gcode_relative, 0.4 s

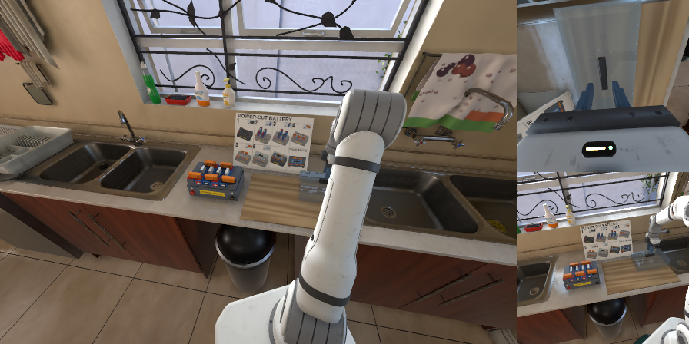R 518 -328 131, 0 1 -100, -91 42 0, 34. Base. Camera 5 127 673, 73 -19 -66, -26 -97 0

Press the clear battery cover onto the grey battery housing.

G91 G1 X-4.4 Y-10.0 Z-5.3
